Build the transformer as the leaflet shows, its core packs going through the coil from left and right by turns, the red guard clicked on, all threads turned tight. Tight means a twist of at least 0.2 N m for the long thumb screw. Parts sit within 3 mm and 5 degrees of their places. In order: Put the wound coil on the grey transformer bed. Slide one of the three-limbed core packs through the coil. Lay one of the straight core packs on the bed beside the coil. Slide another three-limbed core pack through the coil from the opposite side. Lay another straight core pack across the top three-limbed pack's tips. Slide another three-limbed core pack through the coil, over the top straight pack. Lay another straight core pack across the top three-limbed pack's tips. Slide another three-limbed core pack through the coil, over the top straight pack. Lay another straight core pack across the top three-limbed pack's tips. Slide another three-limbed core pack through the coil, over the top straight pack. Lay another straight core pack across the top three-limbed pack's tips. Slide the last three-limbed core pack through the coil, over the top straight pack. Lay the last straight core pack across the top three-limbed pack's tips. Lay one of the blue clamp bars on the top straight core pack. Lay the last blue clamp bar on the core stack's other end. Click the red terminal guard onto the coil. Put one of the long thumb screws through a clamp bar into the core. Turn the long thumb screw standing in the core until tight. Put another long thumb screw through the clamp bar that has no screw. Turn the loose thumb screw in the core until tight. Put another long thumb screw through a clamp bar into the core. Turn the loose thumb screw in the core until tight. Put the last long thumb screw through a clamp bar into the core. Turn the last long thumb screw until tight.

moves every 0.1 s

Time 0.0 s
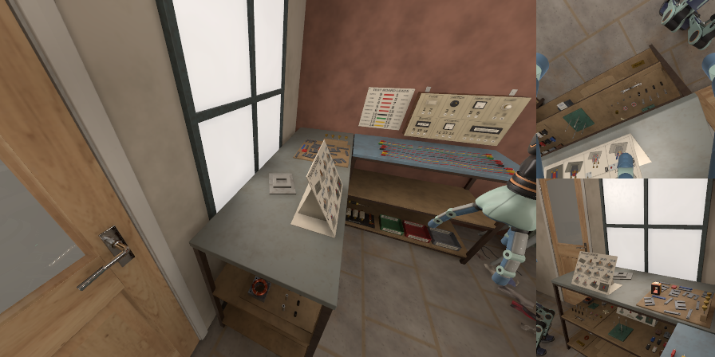C532 R620583319500600501401500485142t500418647i571541647m429541647e560513256

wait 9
Rt500501500i499500500m501500500
Rt500512500i490494500m510494500
R500499500
Rt500510499i491495499m509495499
Rt500507499i491495499m509495499
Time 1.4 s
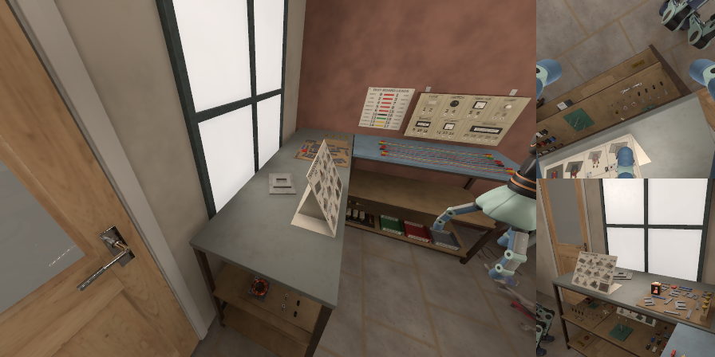C532 R620583319500600501401500485123t500430647i560535647m440535647e560513256

Rt500506500i490495500m510495500
Rt500505500i490494500m510494500
Rt500506500i489494500m511494500
Rt500507500i496497500m504497500
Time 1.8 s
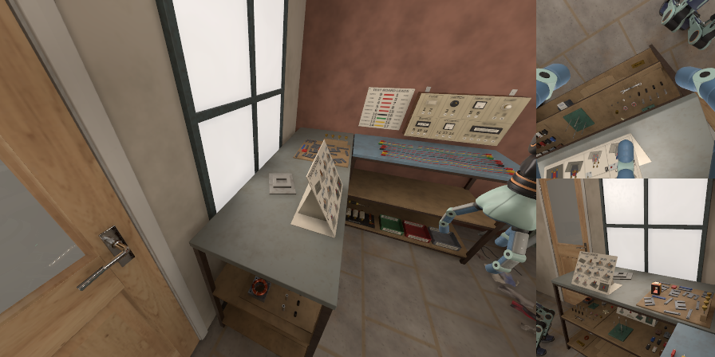C532 R620583319500600501401500485100t500438646i549528647m451528647e560513256

Rt500508500i496497500m504497500
Rt500508500i497498500m503498500
Rt500498500i498499500m502499500
Rt500506500i486492498m514492498
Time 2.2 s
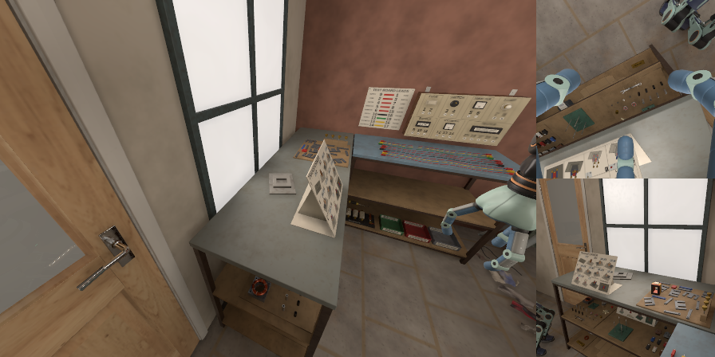C532 R620583319500600501401500485089t500445647i545526647m455526647e560513256

Rt500503500i499499500m501499500
Ri501501500m499501500
Rt500502500
hold
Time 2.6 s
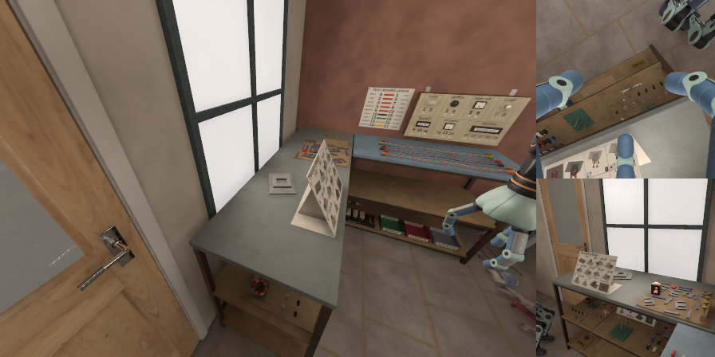C532 R620583319500600501401500485083t500449647i542524646m458524646e560513256

hold
R500499500
hold
hold
hold
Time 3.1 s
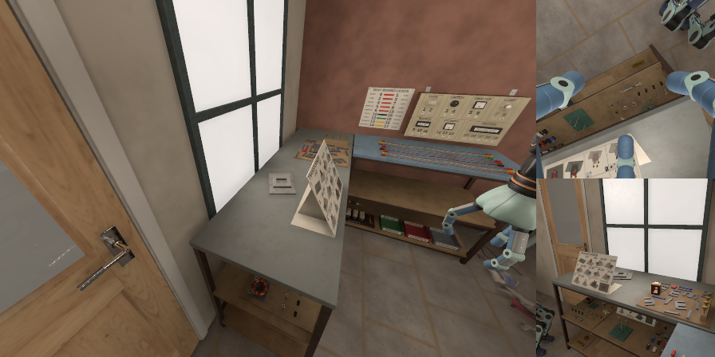C532 R620583319500600501401500485083t500450647i543525646m457525646e560513256

R500498500
R500492500e500493500
R500485500e500484499
R500479501e501479499
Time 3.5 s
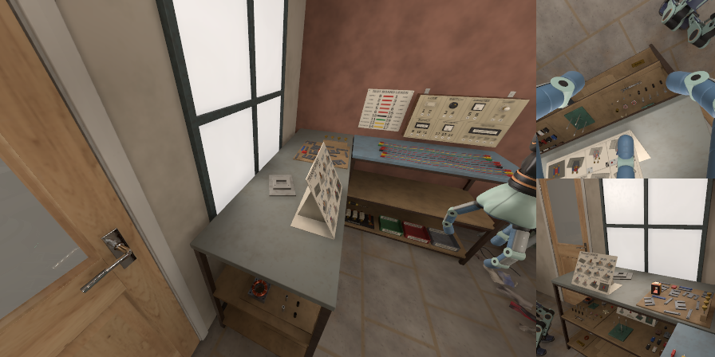C532 R620582319500600501401500485083t500450647i543525646m457525646e560514256

R500475501e501479499
R500475501e500479499
R500478500e500478499
R500478501e500477499
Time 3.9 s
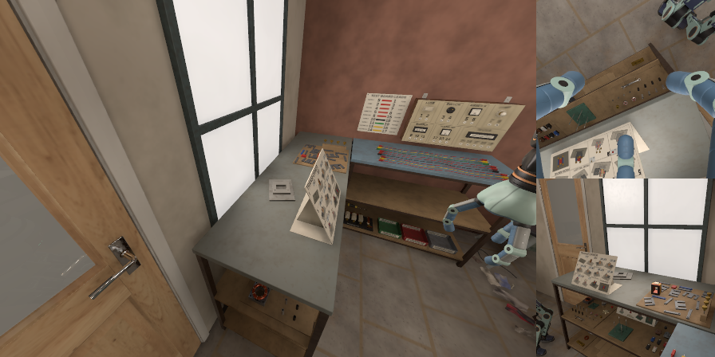C532 R620580320500600501401500485083t500450647i543525646m457525646e560514256

R500479501501500500500e501476499
R500480501e501476499
R500480500e501476499
R500480500e502476500
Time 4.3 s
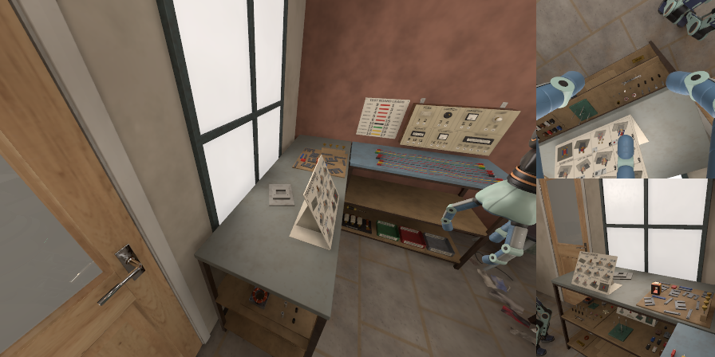C532 R620581321500600502401500485083t500450647i543525646m457525646e560513257

R500481500e502476500
R500486500e502477500
R500493499499500500500e502482500
R500499499
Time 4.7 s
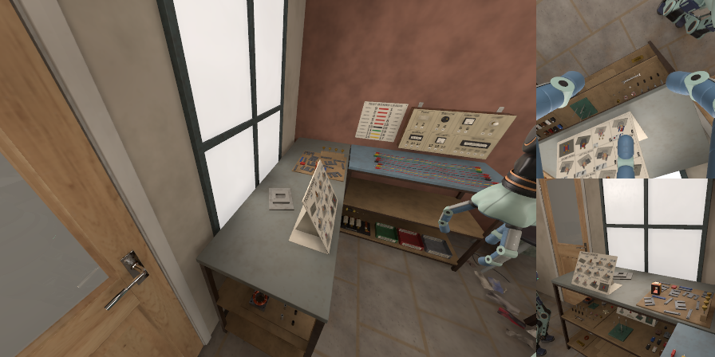C532 R620584321500600501401500485083t500450647i543525646m457525646e561512257

hold
hold
hold
hold
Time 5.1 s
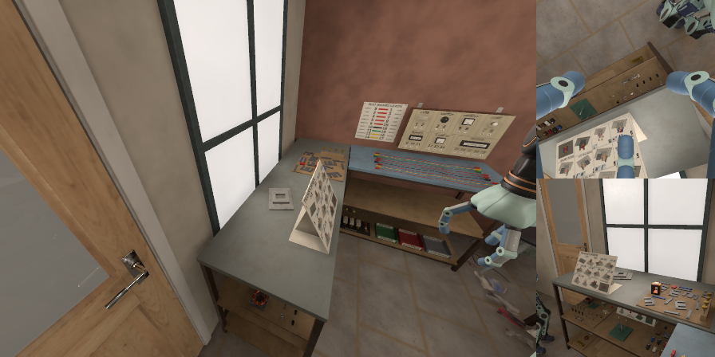C532 R620584321500600501401500485083t500450647i543525646m457525646e561511258

B500499501
B500497507
B499493516
R501500499 B498488525
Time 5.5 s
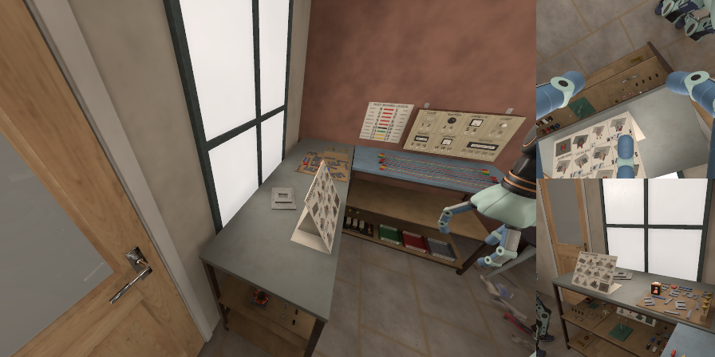C532 R620584321500600501401500485083t500450647i543525646m457525646e561511257

B497484534
B497480542
B496476549
B496473556
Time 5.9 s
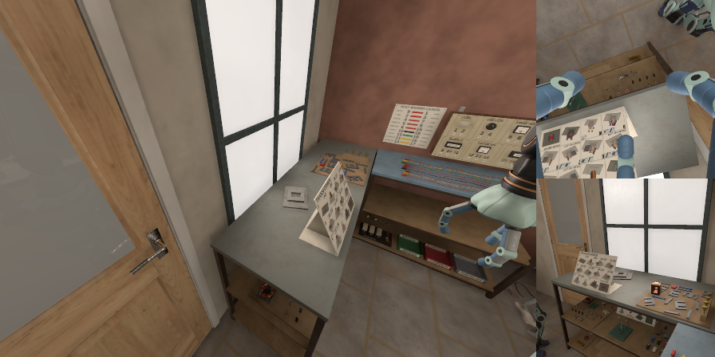C532 R620584321500600501401500485083t500450647i543525646m457525646e560511257

B496470563
B496468568
B496466572
B496464575
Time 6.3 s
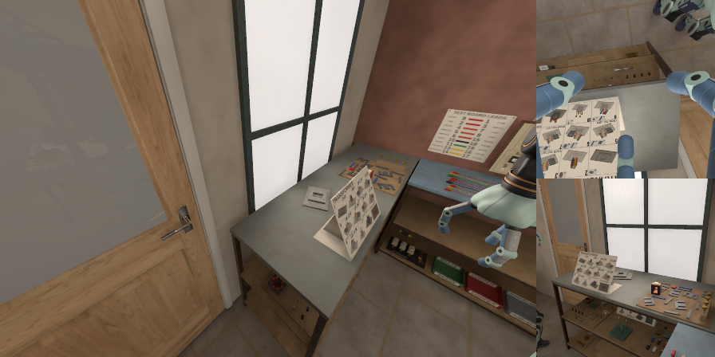C532 R620584321500600501401500485083t500450647i543525646m457525646e559511257

B495463577
B495462580
B495463578
B496463578
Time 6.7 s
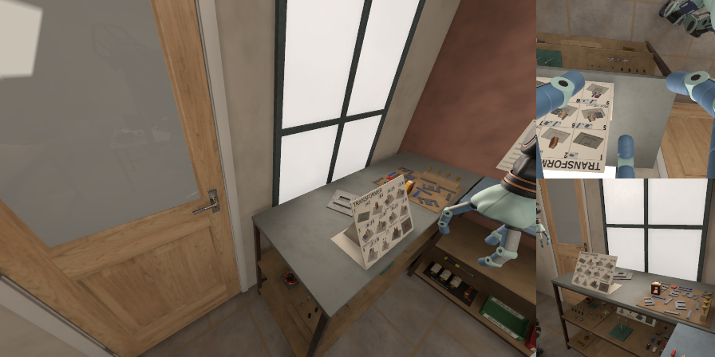C532 R620584321500600501401500485083t500450647i543525646m457525646e559511257

B496464576
B496466572
B496468568
B496470564
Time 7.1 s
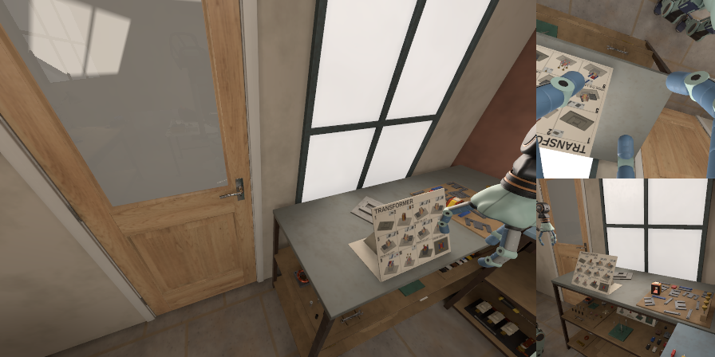C532 R620584321500600501401500485083t500450647i543525646m457525646e559511257

B496473556
B496476550
B497480542
B497484534
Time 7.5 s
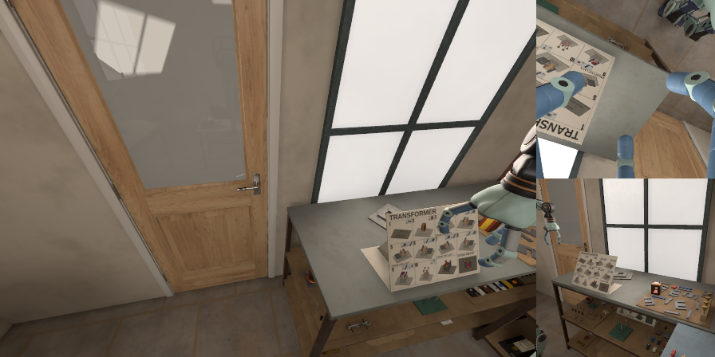C532 R620584321500600501401500485083t500450647i543525646m457525646e560511257

B498488526
B499492517
B499496507
hold
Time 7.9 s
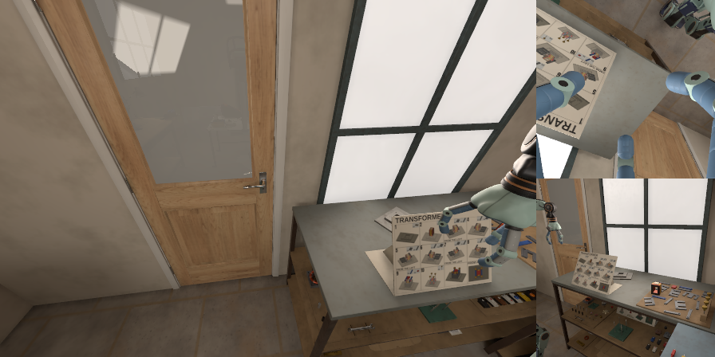C532 R620584321500600501401500485083t500450647i543525646m457525646e560511257

hold
hold
hold
hold
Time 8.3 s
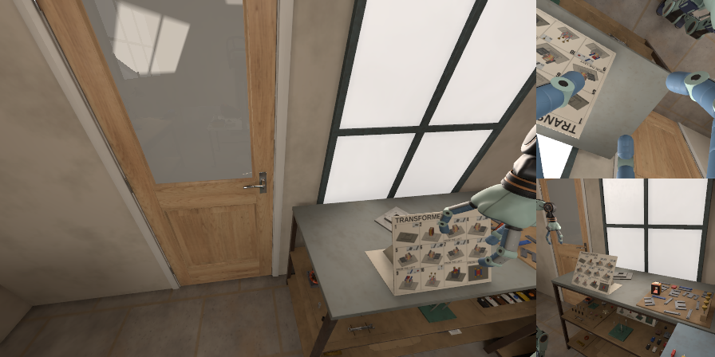C532 R620584321500600501401500485083t500450647i543525646m457525646e561511257

hold
B500498500
B500496500
B500494500
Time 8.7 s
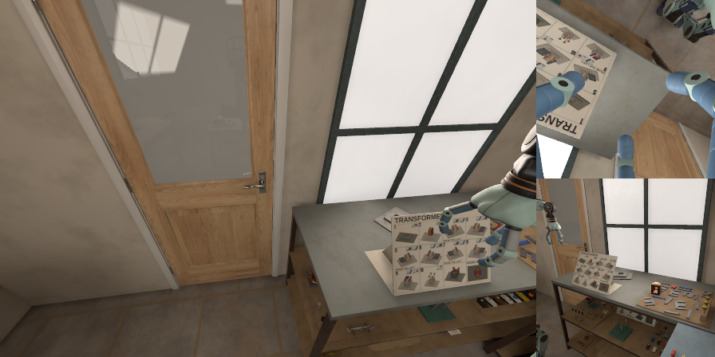C532 R620584321500600501401500485083t500450647i543525646m457525646e561511257

B500493500
B500491500
B500489500
B500487500
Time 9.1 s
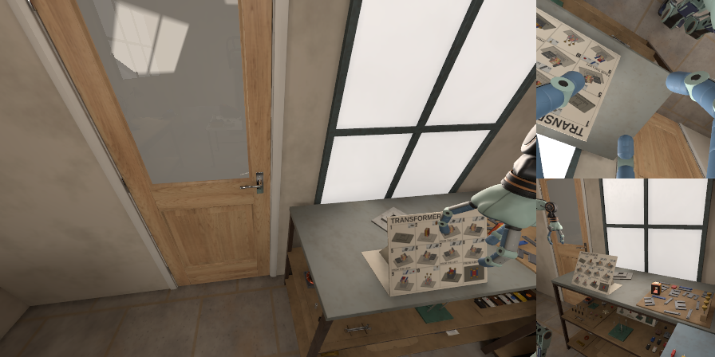C532 R620584321500600501401500485083t500450647i543525646m457525646e560511257

B501486500
B501485500
B500483500
B500481500
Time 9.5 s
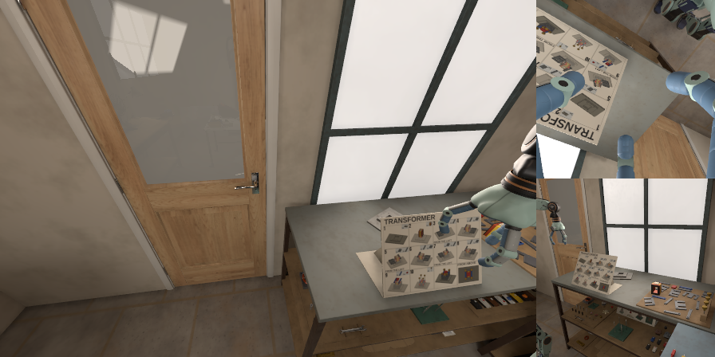C532 R620584321500600501401500485083t500450647i543525646m457525646e560511257

B500480500
B501478500
B501477500
B501475500
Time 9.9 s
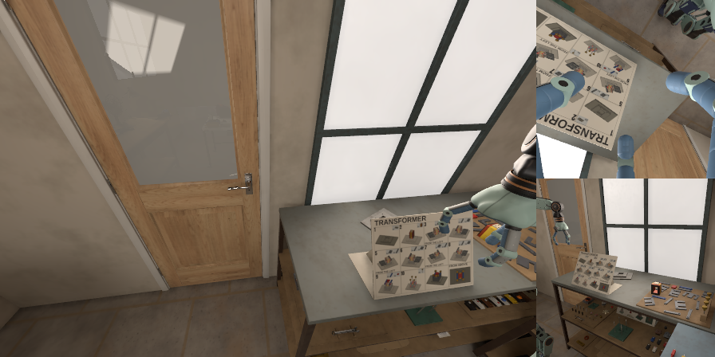C532 R620584321500600501401500485083t500450647i543525646m457525646e561511257

B500474500
B500473500
B500471500
B501470500
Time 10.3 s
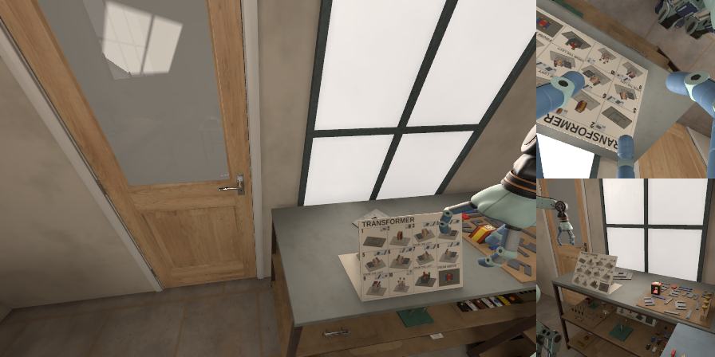C532 R620584321500600501401500485083t500450647i543525646m457525646e559511257

B501469500
B501468500
B500467500
B500467500
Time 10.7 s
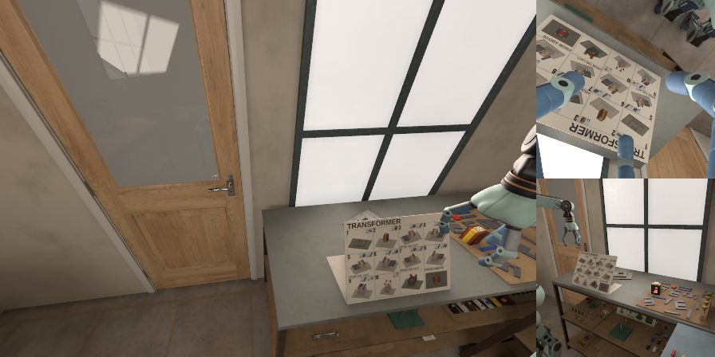C532 R620584321500600501401500485083t500450647i543525646m457525646e561511257

B501465500
B501464500
B501463500
B501463500
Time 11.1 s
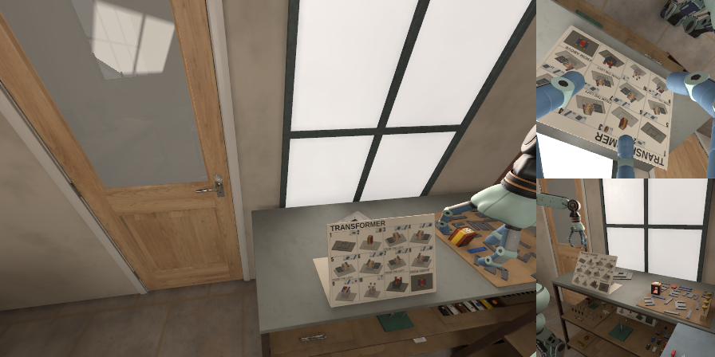C532 R620584321500600501401500485083t500450647i543525646m457525646e559511257

B501462500
B500462499
B500461499
B501460500
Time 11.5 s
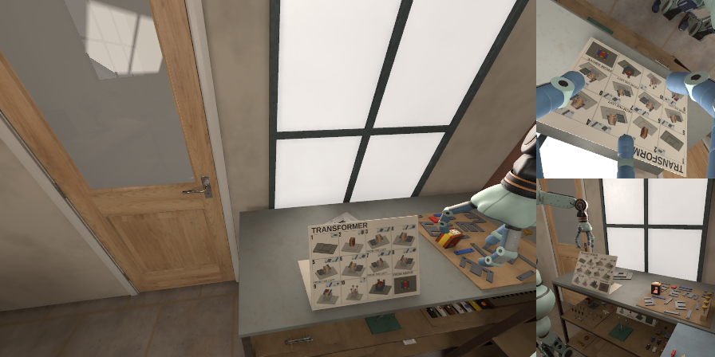C532 R620584321500600501401500485083t500450647i543525646m457525646e561511257

B501461500
B501460500
B501460500
B501460500
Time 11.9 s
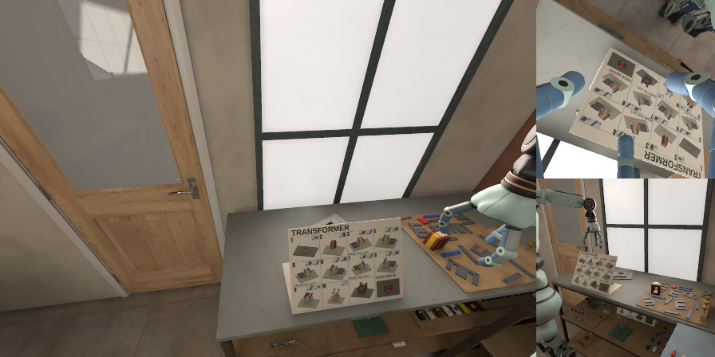C532 R620584321500600501401500485083t500450647i543525646m457525646e558511257

B501460500
B501460500
B501460500
B500460500
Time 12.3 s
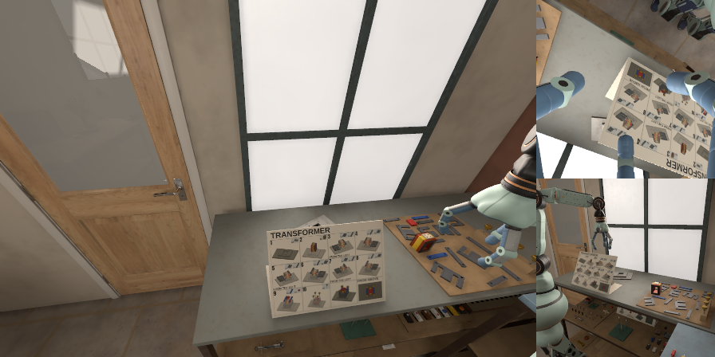C532 R620584321500600501401500485083t500450647i543525646m457525646e559511257

B500460500
B501460500
B501461500
B501462500
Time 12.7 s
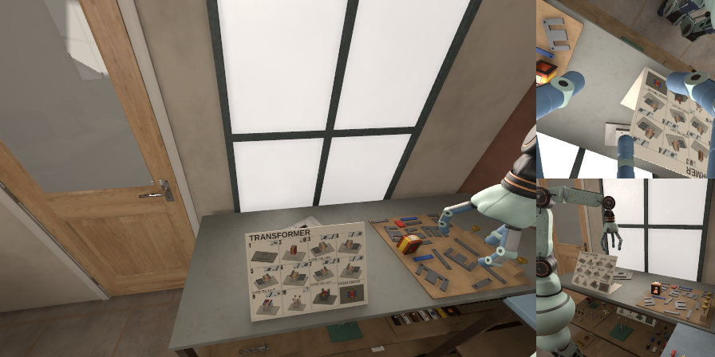C532 R620584321500600501401500485083t500450647i543525646m457525646e558511256

B501462500
B501463500
B501463500
B500464500
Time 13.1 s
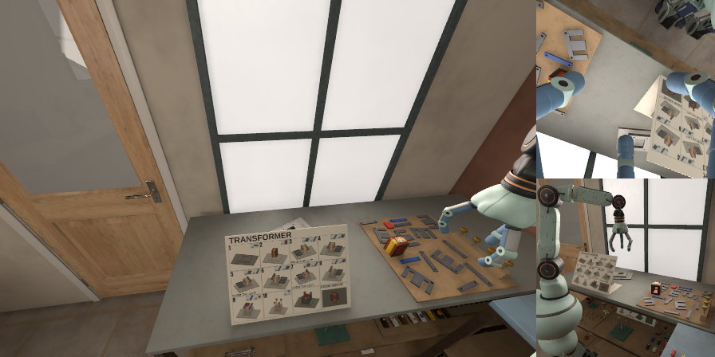C532 R620584321500600501401500485083t500450647i543525646m457525646e561511257

B500465500
B501466500
B501466500
B501467500
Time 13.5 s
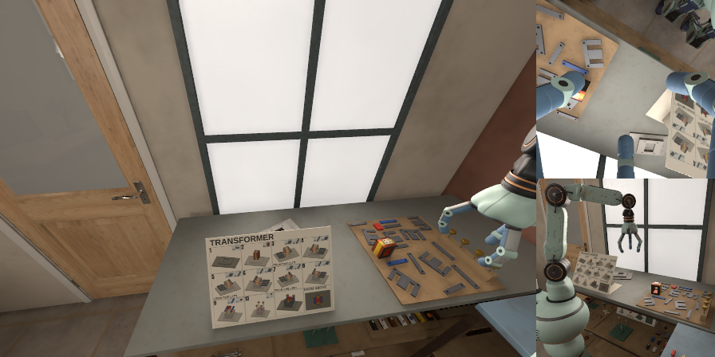C532 R620584321500600501401500485083t500450647i543525646m457525646e559511257

B501469500
B500470500
B500471500
B501472500
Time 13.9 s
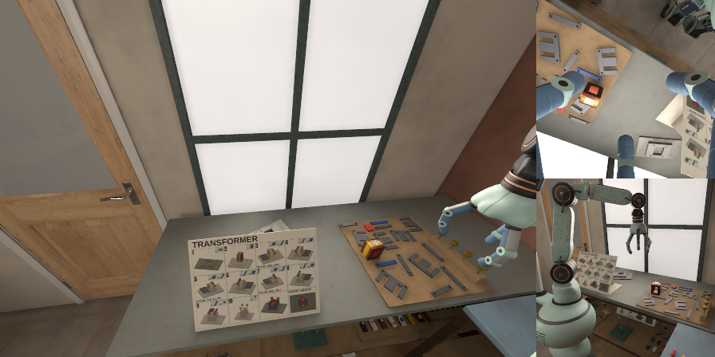C532 R620584321500600501401500485083t500450647i543525646m457525646e559511257

B501473500
B500475500
B500477500
B500478500
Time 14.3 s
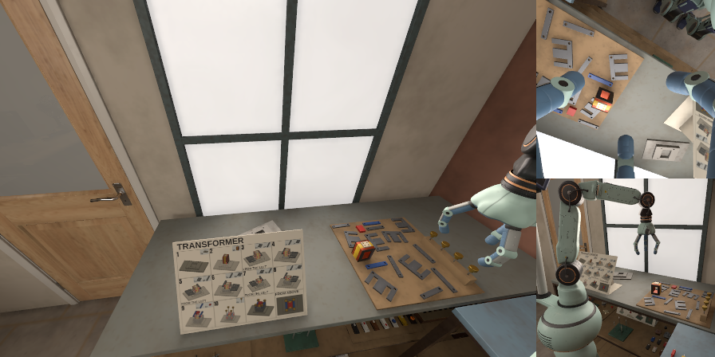C532 R620584321500600501401500485083t500450647i543525646m457525646e561511257

B501479500
B501481500
B500482500
B500484500
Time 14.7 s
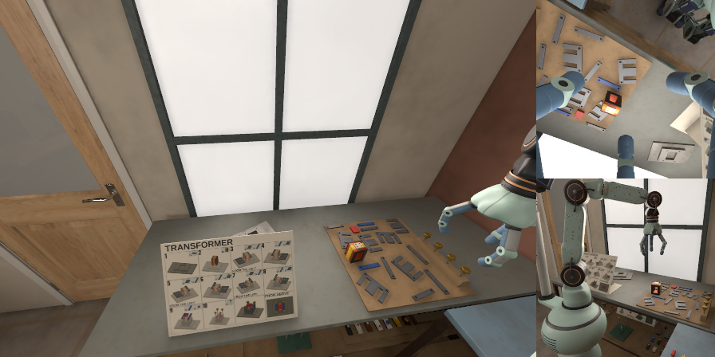C532 R620584321500600501401500485083t500450647i543525646m457525646e560511257

B500485500
B500487500
B500489500
B501491500
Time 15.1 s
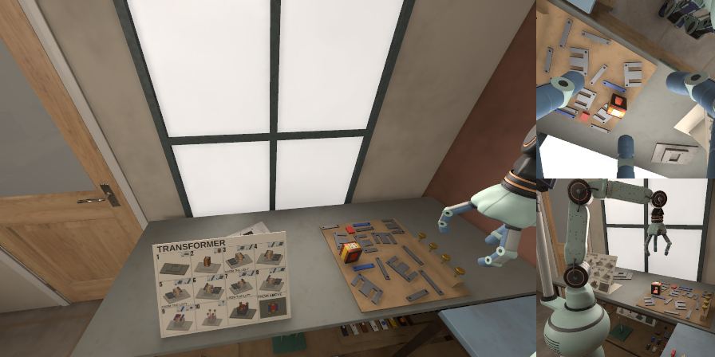C532 R620584321500600501401500485083t500450647i543525646m457525646e560511257

B501492500
B500493500
B500495500
hold
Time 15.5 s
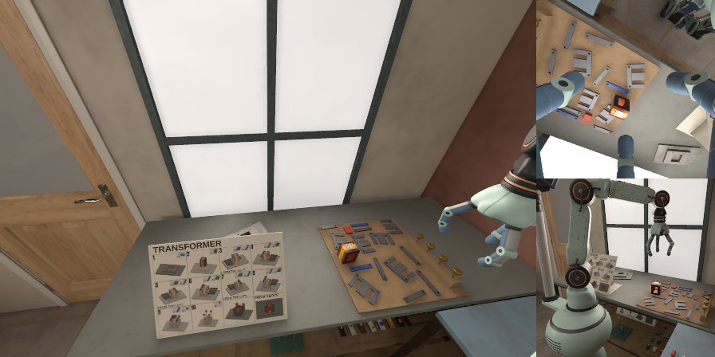C532 R620584321500600501401500485083t500450647i543525646m457525646e560511257

hold
hold
R497506506
R495513513
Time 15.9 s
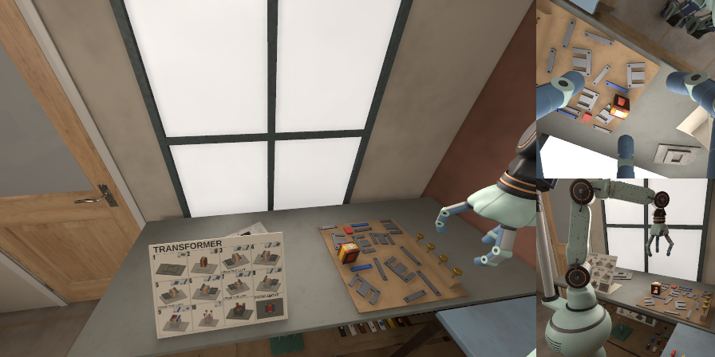C532 R620585322500600501401500485083t500450647i543525646m457525646e561511258

R492519519500499500500
R489523523
R486528528500499500500
R485532532
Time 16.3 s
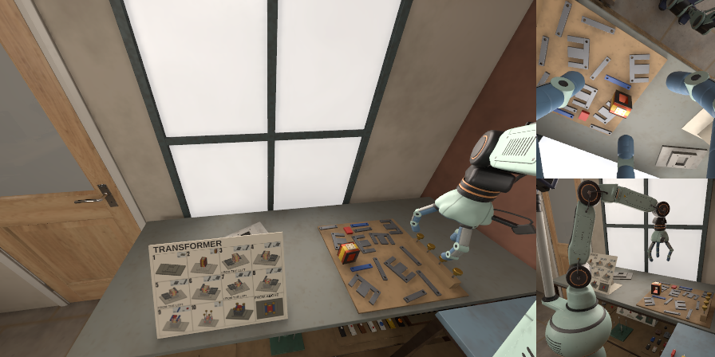C532 R614597334500600500401500484083t500450647i543525646m457525646e564513264

R484534534500498500500
R483535535
R483536535501498500500
R483536536
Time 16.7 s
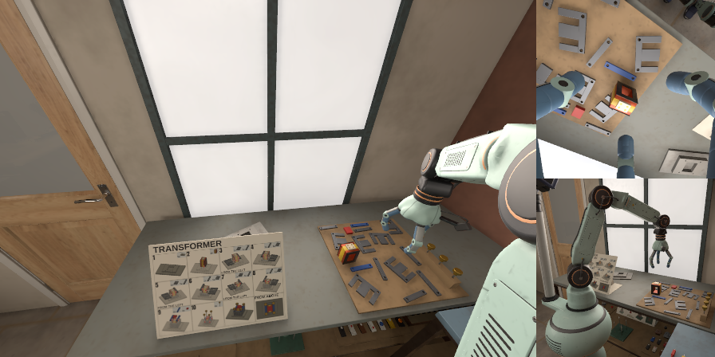C532 R607611347500600499402500481083t500450647i543525646m457525646e568517276

R484535535501499500500
R483535535501498500500
R483535536501498500500
R483536535
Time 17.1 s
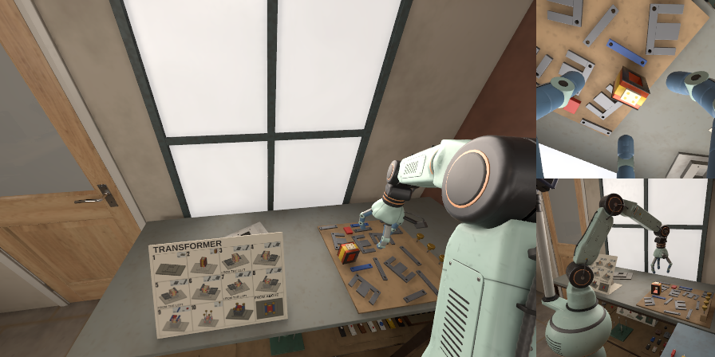C532 R598628364500600499402500479083t500450647i543525646m457525646e570525290

R485535532501499500500
R487533529
R490531522501499500500
R493527515
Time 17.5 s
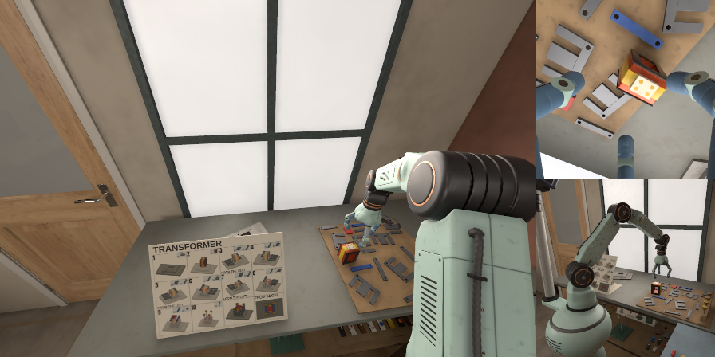C532 R592643375500600499403500478083t500450647i543525646m457525646e570534303

R496522508
R499516504
R500509501
hold
